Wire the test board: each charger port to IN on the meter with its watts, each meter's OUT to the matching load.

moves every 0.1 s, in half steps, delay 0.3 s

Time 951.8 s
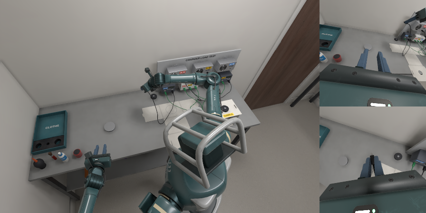C552 R475714460451577542565500576011e576676439 L429715354486538592599500516027e441683229

R500500502
hold
hold
hold
B500499499
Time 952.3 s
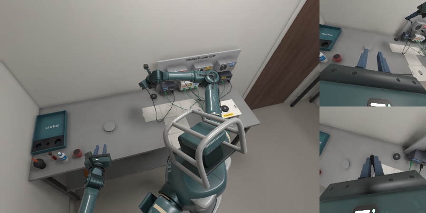C552 R474711461453577544568500573011e575674439 L429715354486538592599500516027e442684229

B497496496
B494490490
R502500500 B489483484
B486476479
B483471475
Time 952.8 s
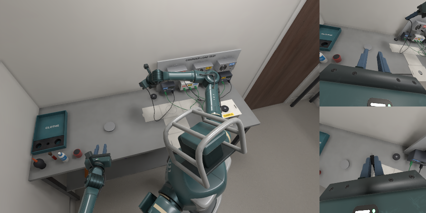C552 R476711462453577544568500573011e578674439 L430715355487538592599500515027e442684231

B481468471
B479467468
B478466468
B478466468
B479467469
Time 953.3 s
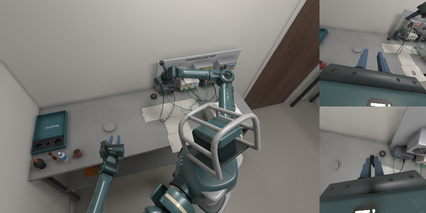C552 R506711474457577548575500567011e607674442 L450715372495538592600500506027e452684248

B481469472
B483473475
B486478480
B490484485
B494490491
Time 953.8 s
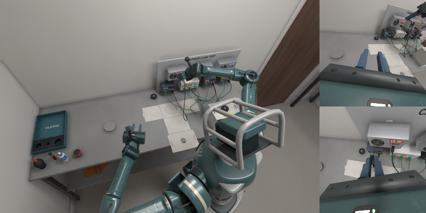C552 R544711485463577552582500558011e640674442 L478715389505538592600500495027e464684266

B498496496
B499496496
B498492492
B495485487
B493478482
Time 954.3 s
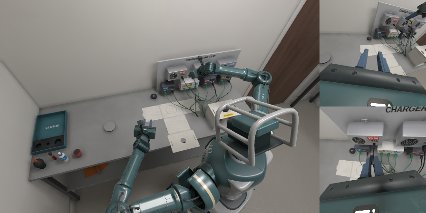C552 R558711487465577554584500554011e650674441 L488715395509538592600500491027e468684271

B492473477
B491469473
B489467471
B488465470
B488464469
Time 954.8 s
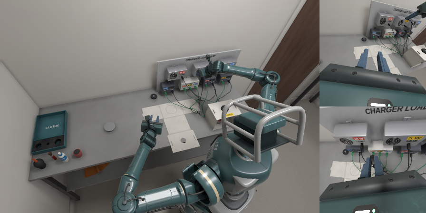C552 R578711493469577556587500549011e670674442 L502715405515538591599500484027e476684285

B489465469
B490466471
B490469473
B491473476
B493478480
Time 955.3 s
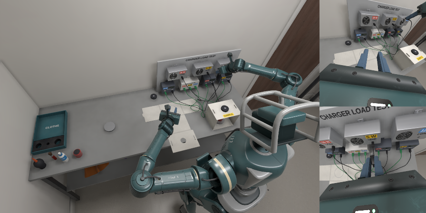C552 R616711501475577559592500539011e701674439 L530715422525538589596500473027e491684305

B495483485
B497488490
hold
hold
hold
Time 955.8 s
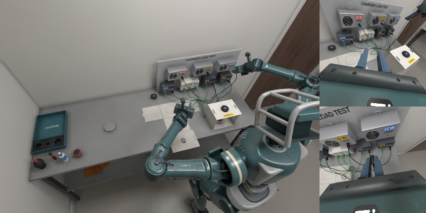C552 R641711503479577561595500532011e719674436 L550715431531538587594500466027e501684316

hold
hold
hold
hold
hold
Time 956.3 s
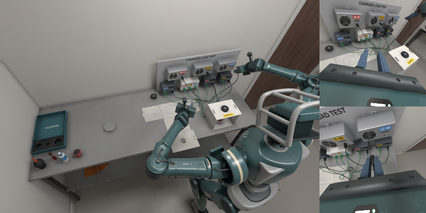C552 R642711503480577561595500531011e719674436 L551715431532538587594500466027e501684316

hold
R503506507
R508514519
R514526534500502500500
R519538547
R523546561500502500500
R525550569
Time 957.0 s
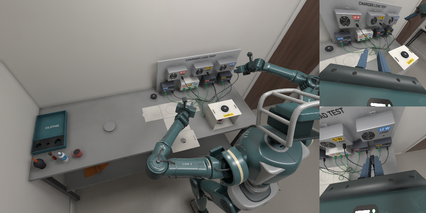C552 R643713506480577561595500531011e719675436 L551715431532538587594500466027e501684316

R523550567502502500500
R519548559502502500500
R513540546
R506530533500502500500
R501520518
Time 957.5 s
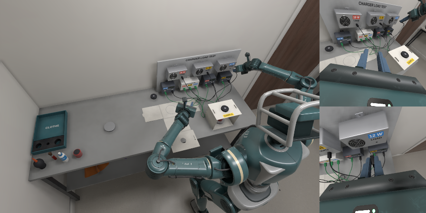C552 R649726522481577561596500529011e715681440 L551715432532538587594500466027e501684316

R499510508
R499504504
hold
hold
hold
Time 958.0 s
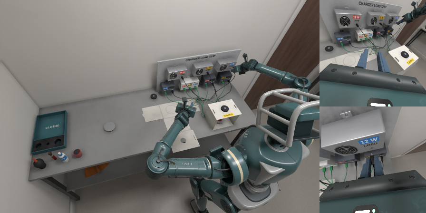C552 R650732529482577562596500528011e712683442 L551715432532538587594500466027e501684316

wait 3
R501504504
R500508510
R499510514
R497508515
R497504515
R496502513
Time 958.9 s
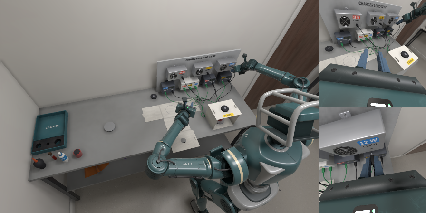C552 R650733531482577562596500528011e711684443 L551715432532538587594500466027e501684316

R498500513
R498498511
hold
hold
hold
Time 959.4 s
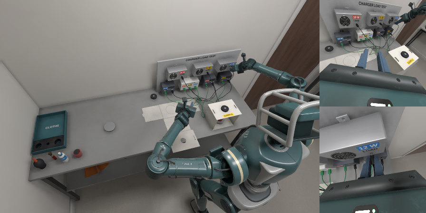C552 R649734534482577561596500528011e708685444 L551715431532538587594500466027e501684316

R496500513
R495500519
R493500526
R492502532
R493502528
hold
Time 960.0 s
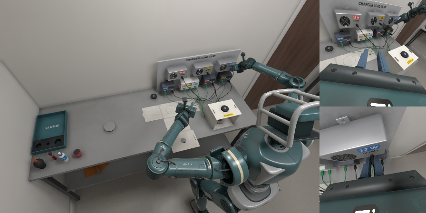C552 R649734535482578560596500528011e705685445 L551715431532537587594500466027e501684316

R499500514e502492498
R501500506506500501510
R501500504504500501508
hold
hold
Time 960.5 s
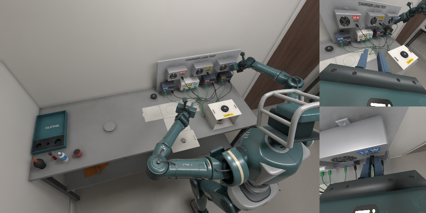C552 R649734536482578560596500528011e705684445 L551715431532538587594500466027e501684316

R502498498
R504494487
R506490477
R509488472
R509490474
